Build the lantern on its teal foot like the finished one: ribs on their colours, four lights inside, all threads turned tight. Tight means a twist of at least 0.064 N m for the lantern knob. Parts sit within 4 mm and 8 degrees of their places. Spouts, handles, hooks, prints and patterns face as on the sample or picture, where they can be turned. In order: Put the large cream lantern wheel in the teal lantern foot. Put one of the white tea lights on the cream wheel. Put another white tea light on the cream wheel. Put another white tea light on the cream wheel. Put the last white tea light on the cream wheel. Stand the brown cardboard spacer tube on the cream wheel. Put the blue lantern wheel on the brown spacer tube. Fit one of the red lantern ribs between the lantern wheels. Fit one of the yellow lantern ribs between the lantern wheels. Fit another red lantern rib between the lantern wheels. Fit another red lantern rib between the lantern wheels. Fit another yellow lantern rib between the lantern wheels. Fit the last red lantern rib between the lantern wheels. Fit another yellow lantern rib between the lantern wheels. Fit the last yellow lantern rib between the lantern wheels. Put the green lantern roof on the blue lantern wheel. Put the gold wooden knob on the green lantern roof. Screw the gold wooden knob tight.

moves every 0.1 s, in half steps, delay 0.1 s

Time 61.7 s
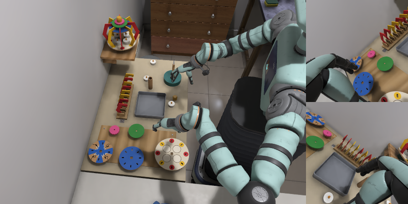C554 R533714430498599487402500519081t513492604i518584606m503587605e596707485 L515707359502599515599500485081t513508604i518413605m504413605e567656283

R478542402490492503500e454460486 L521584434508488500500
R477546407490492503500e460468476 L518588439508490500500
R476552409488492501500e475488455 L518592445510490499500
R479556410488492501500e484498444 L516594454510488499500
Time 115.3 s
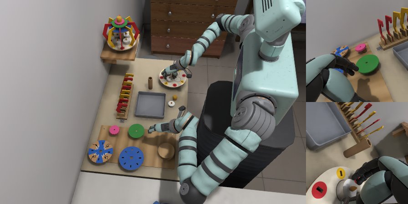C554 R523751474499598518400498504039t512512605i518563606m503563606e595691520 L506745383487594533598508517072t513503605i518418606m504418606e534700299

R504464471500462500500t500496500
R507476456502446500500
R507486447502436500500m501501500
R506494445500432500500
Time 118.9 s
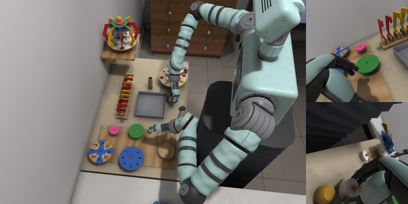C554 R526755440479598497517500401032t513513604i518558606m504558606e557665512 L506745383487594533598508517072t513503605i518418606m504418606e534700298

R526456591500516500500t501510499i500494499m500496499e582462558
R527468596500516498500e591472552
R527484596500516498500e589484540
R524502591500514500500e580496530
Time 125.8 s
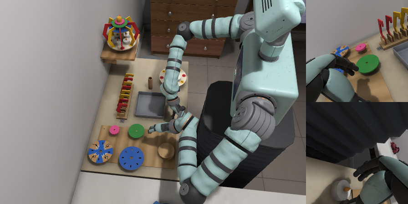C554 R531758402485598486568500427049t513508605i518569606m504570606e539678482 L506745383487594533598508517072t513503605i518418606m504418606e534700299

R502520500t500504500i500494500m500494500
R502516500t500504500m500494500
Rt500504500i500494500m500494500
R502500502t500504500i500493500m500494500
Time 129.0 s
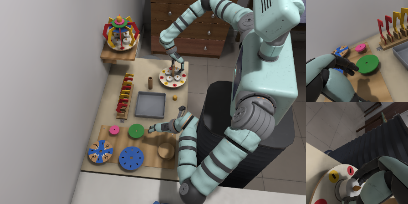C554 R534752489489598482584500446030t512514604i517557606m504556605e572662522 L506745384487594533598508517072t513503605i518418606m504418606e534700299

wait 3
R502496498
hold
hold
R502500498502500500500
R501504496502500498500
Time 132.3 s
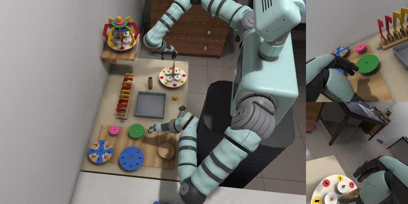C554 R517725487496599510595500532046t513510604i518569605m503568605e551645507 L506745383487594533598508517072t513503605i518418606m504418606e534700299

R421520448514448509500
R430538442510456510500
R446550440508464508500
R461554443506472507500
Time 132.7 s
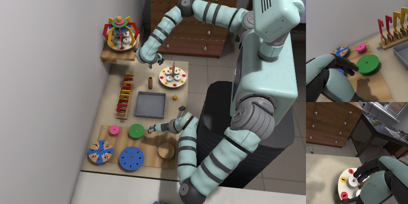C554 R500731475486598517576500565046t513510604i518569605m503568605e539651492 L506745383487594533598508517072t513503605i518418606m504418606e534700299

R478546456503482505500
R489532470501492504500
R497514486
hold
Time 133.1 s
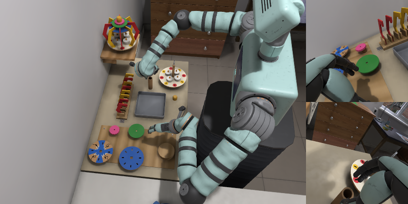C554 R495739467482597518568499573046t513510604i518569605m503568605e535661481 L506745383487594533598508517072t513503605i518418606m504418606e534700299

hold
hold
R502498500
R502500500t500503500i500497500m500497500
R504510499500498500500t500505500i500495500m500495500
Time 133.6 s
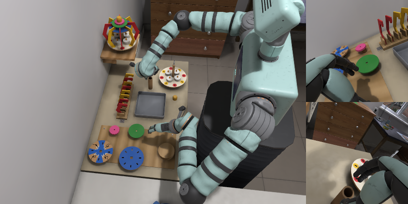C554 R495740467481597518569500573046t513510604i518569605m503568605e535661481 L506745383487594533598508517072t513503605i518418606m504418606e534700298

R504520499t500505500i500495500m500495500
R504522501t500505500i500495500m500495500
R504522501t500504500i500496500m500495500
R504518501t500504500i500496500m500495500
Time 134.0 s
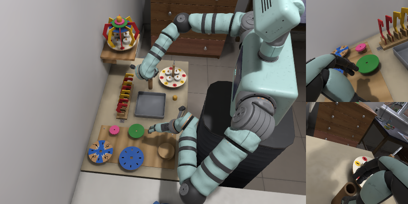C554 R495744466481597517568500573036t513515604i518563605m503563605e535665480 L506745383487594533598508517072t513503605i518418606m504418606e534700298

R504512499t500504500i500496500m500495500
R502506500t500504500i500496500m500495500
Rt500504500i500496500m500495500
Rt500504500i500496500m500495500
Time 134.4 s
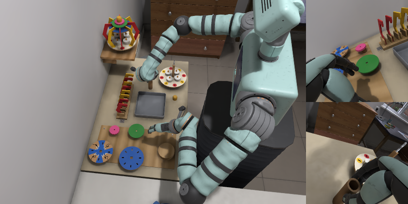C554 R495747466481597518568500573027t513519605i518559605m504557605e535667480 L506745383487594533598508517072t513503605i518418606m504418606e534700298

Rt500505500i500496500m500495500
Rt500502499i500499500m500499499
Rt500506498i500498499m500499498
R502498502t500509498i500496499m500498499
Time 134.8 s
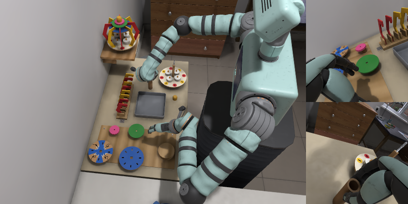C554 R495747466481597518568500573021t513521605i518556605m503553606e535667480 L506745383487594533598508517072t513503605i518418606m504418606e534700298

R503498503
Rm500497499
Ri500495499m500496499
hold
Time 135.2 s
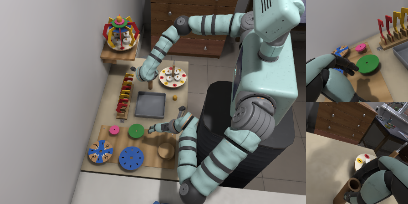C554 R495747467481597518568500573020t513523604i518556605m503554605e535667480 L506745383487594533598508517072t513503605i518418606m504418606e534700298

hold
R502484502
R504468501
R509444504
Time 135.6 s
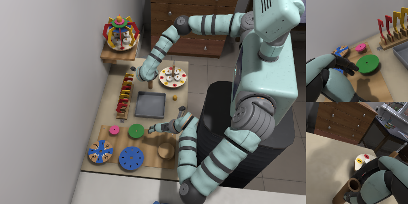C554 R495746467481597517568500573019t513522605i518555605m503553606e535666480 L506745383487594533598508517072t513503605i518418606m504418606e534700298

R516420509500498500500
R528404514500496500500
R541396518500496500500
R554398523500496500500
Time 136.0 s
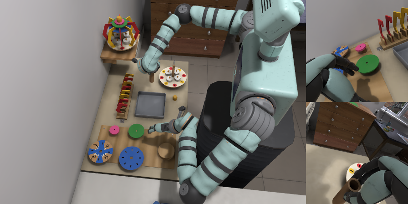C554 R498731468480597517566500575019t513522605i518555605m503553606e536653487 L506745383487594533598507517072t513503605i518418606m504418606e534700298

R564406529500496498500
R573416533
R580426536502498498500
R581446535502496498500
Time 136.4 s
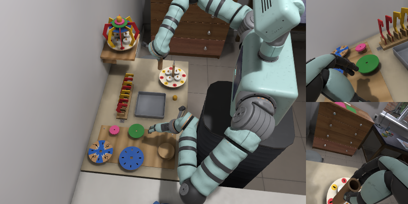C554 R512710474479597516564501577019t513522605i518555605m503553606e545635498 L506745383487594533598508517072t513503605i518418606m504418606e534700298

R577466532
R559486524
R536498515500500498500
R516502507
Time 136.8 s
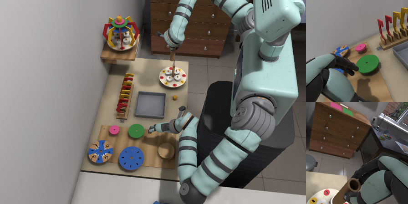C554 R527703481479597516562501578019t513522605i518555605m503553606e555626507 L506745383487594533598508517072t513503605i518418606m504418606e534700298

R504500501502500500500
hold
hold
R504500499500500498500
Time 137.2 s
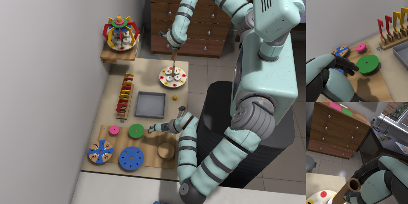C554 R529703481480597516562500578019t513522605i518555605m503553606e556627508 L506745383487594533598508517072t513503605i518418606m504418606e534700299

R504506499
R503520497
R502532498
R502538500
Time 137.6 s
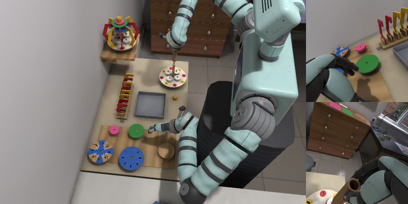C554 R529706481480597516562499578019t513522605i518555605m503553606e555628508 L506745383487594533598508517072t513503605i518418606m504418606e534700299

R502538500
R502534500500500500500
R502532500
R504542499
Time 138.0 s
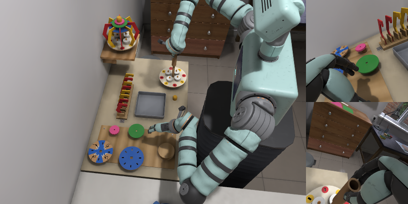C554 R529715481481597516562499578019t513522605i518555605m503553606e553635508 L506745383487594533598508517072t513503605i518418606m504418606e534700299

R504556499
R502562500
R502562500
R502556500
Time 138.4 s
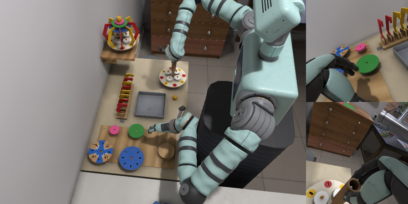C554 R529727481481597516562499578019t513522605i518555605m503553606e550645507 L506745383487594533598508517072t513503605i518418606m504418606e534700299

R502548500
R502530500
R504514499
hold
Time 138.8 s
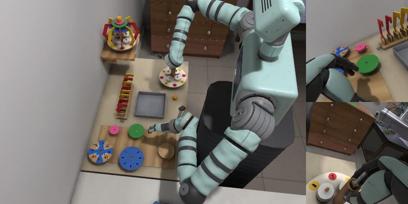C554 R529737481481597516562499578019t513522605i518555605m503553606e549654506 L506745383487594533598508517072t513503605i518418606m504418606e534700299

Rt501508498i499495498
hold
hold
R502498500t500504499i500498499m500499499 L491492486500502500500
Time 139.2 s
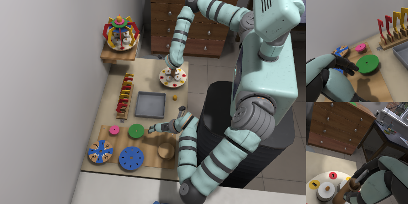C554 R529738481481597516562499578019t513522605i518555605m503553606e549654506 L506745383487594533598508517072t513503605i518418606m504418606e534700299

Rt499500500i501500500m500501500 L477486468502506500500
R502498500t500499500i500501500 L459484443503510497500
Rt500498500i500502500m500502500 L442486421505514497500e494392428
R502490500t500498500i500502500m500502500 L431492409505516497500e503384432
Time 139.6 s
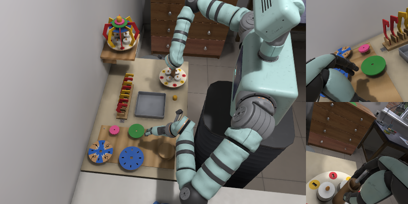C554 R529738481481597516562499578022t513521605i518556605m503554606e549654506 L501743377490593534599506513072t513503605i518418606m504418606e533691291

R502480500t500497500i500503500m500503500 L428500403505516497500
R502468498500502500500t500493500i500508501m500510500 L428508403505518497500
R501458494500508500500t500488500i500513501m500515500 L428516407505518495500
R494452483500524500500t500484500i500516500m500518500 L434526414505516495500
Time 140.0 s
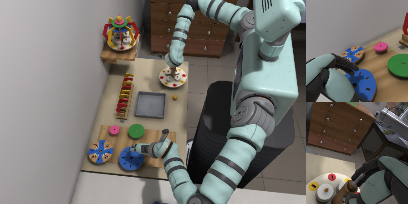C554 R529735481481597516563499578029t513518605i518561605m503558606e549651506 L485744356497592538600504500072t513503605i518418606m504418606e535669278

R487452468502542502500t500482500i500517500m500518500 L440534423505514497500
R483458450502556502500t500488500 L457532442505510497500
R478464439502564502500 L474524467503506497500
R475474434502568502500 L491510486500504500500
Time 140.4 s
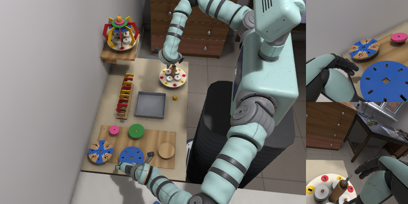C554 R526725474486596522582499557069t513498605i518581606m503580606e544643500 L472751339504591542599500489072t513503605i518418606m504418606e534665278

R474482430502568502500 L500500498
R472488430502568500500
R472494430500568500500i500499500
R472498430500566502500e485546477
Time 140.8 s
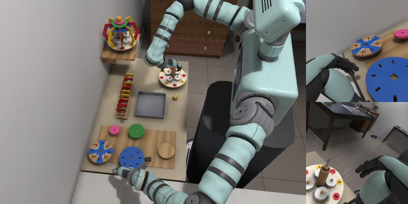C554 R520721459499596529600499508073t513497605i518582606m503582606e537640487 L470753337505591542599500487072t513503605i518418606m504418606e533665279

R470500431502568502500e496592501
R471504435502570500500e502600502
R472506437502568500500e499570488
R471508435502568500500e498548480
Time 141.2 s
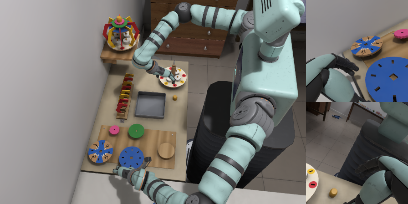C554 R514721443514595528590499457072t513497605i518581606m503582606e535655484 L470753337505591542599500487072t513503605i518418606m504418606e533665279

R471510435502568500500e503552485
R471510435500568500500e508560490
R472514437500568500500e508556490
R470514439500570500500
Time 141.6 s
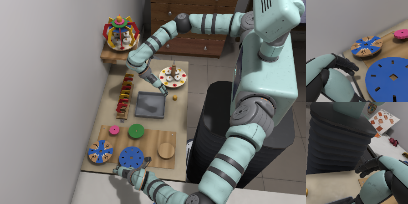C554 R507723427528594519557499418072t513497605i518581606m503582606e535666480 L470753337505591542599500487072t513503605i518418606m504418606e533665279

R470516439500570500500
R470518437500570500500
R472518437500570500500
R472518439500568500500
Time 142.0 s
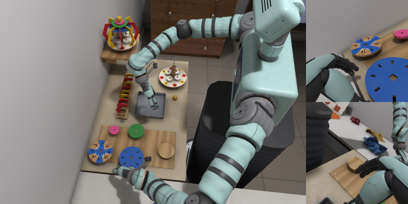C554 R501727412536593502508500400072t513497605i518581606m503582606e536672478 L470753337505591542599500487072t513503605i518418606m504418606e533665279

R473522440500568500500
R473522440498570500500e498500492
R471524441498570500500e490488484
R471526441498570500500
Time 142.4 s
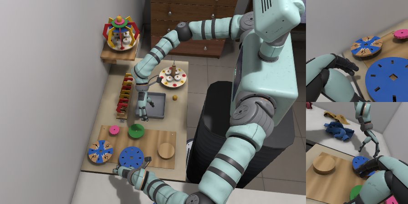C554 R494731397534593484457501410072t513497605i518581606m503582606e536674477 L470753337505591542599500487072t513503605i518418606m504418606e533665279

R473528442498568500500
R474528446498564502500e479460441
R477528450498560500500e492498444
R477530450496562501500
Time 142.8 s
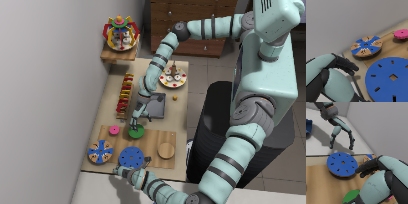C554 R486738384523592469418501443072t513497605i518581606m503582606e532667467 L470753337505591542599500487072t513503605i518418606m504418606e533665279

R473536451497566503500
R470540457497568505500
R472544465499566504500e531568415
R480536474498552502500e524538421
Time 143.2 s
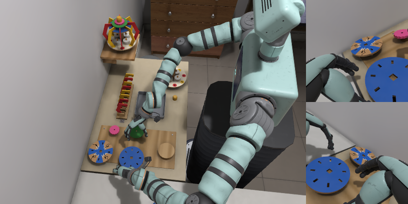C554 R479746373506591459401501488072t513497605i518581606m503582606e535681454 L470753337505591542599500487072t513503605i518418606m504418606e533665279

R486526485498534502500
R493514495501518504500
hold
R503498503500502502500
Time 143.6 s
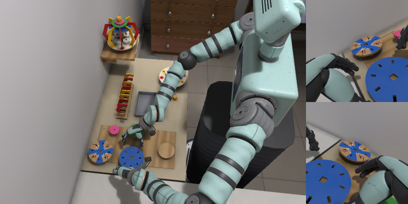C554 R475753368494591458401501516072t513497605i518581606m503582606e539687442 L470753337505591542599500487072t513503605i518418606m504418606e533665279

hold
hold
hold
L504498501
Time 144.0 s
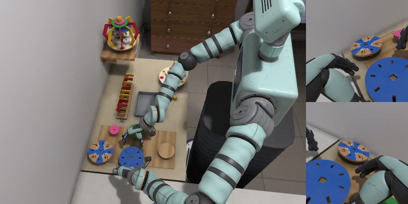C554 R475753368493591458401500517072t513497605i518581606m503582606e540687442 L470753337505591542599500487072t513503605i518418606m504418606e533665279

L505498503
hold
L503496503
hold
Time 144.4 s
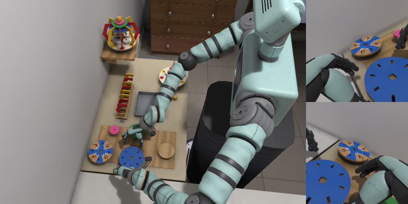C554 R475753368493591458401500517072t513497605i518581606m503582606e540687442 L471753337505591542599500487072t513503605i518418606m504418606e533665279

hold
R502506502 L502506502
R502516502 L502516502
R505524503 L502526502
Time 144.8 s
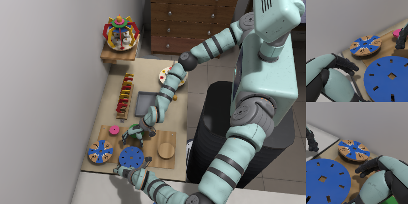C554 R475754368493591458401500517072t513497605i518581606m503582606e540687441 L470754337505591542599500487072t513503605i518418606m504418606e533666279

R505528503 L502530502
R502520500 L503520505
R503508495 L504508509
R503500493 L505500511
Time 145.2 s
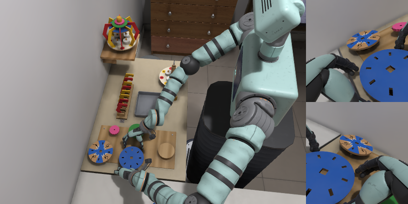C554 R475760368493591458401500517072t513497605i518581606m503582606e542690438 L471760338505591542599500487072t513503605i518418606m504418606e533672281

R502496489 L505496513
R502496489 L505496513
R503496493 L504498509
R502496498 L503496505
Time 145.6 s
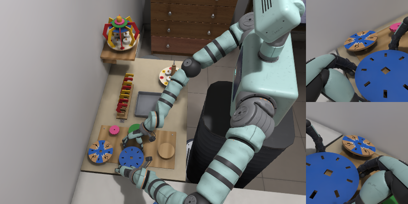C554 R475760366493591458401500517072t513497605i518582606m503582606e543690434 L471760340505591542599500487072t513503605i518418606m504418606e533673281

Rt500501500
Rt501501500
R504496501
Li500501499
R504492501i500499500 L503494503t501500500
R504488501 L503488503
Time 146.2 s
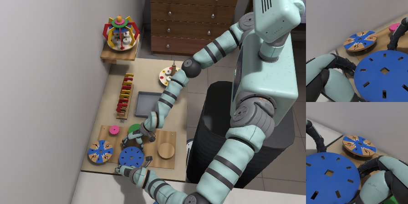C554 R475760366493591458401500517072t512497605i518582606m503582606e544690433 L471760341505591542599500487072t512503604i517418605m504418606e533673281

R506478507 L506478507
R512468516 L512468516i501502500
R519456529t502502500e475484565 L521456530500498500500e497472497
R526446545500498500500e475478583 L528446545i501502501e495472495
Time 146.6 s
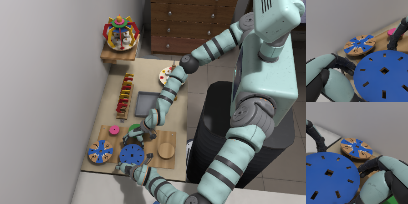C554 R476755368493591458401500517072t512497604i517582605m503582606e541689439 L473755343505591542599500488073t512504604i518419604m504418606e533670280

R536442562e483480600 L536442562500498500500i500502501e498480498
R541442575500496500500t502501501m500499500e491480606 L543442575500498500500t502499500
R543448583e499478607 L547446582500498500500i500501501
R544452587500496498500e506476603 L546452586500498500500t502498501
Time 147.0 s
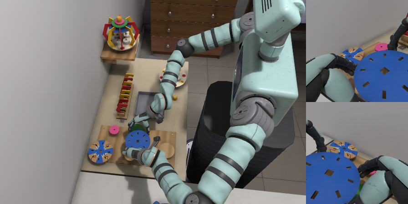C554 R484743382493591458401499515072t512497605i517582605m503581606e538685461 L480743357504591542599500490073t512504604i517419605m504418606e532666280

R542456589e514474601 L546458588502498500500
R542460591500496498500e521472598 L544462591502498500500i501501500
R543464593e531468596 L545464593500498500500
R543468593500498500500e539466592 L545466594500498500500t501498500
